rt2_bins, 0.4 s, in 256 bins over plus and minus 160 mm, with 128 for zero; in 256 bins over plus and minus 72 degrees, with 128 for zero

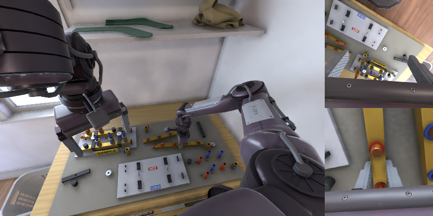R 447 -413 33, 0 -1 -100, 86 -51 0, 24. L 373 -44 478, 0 0 -100, 0 100 0, 110. Base. Camera 124 -51 764, 61 -42 -67, -57 -82 0

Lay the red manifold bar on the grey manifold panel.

0 128 155 153 128 128 130 255 128 127 128 128 128 128 0 128 128 128
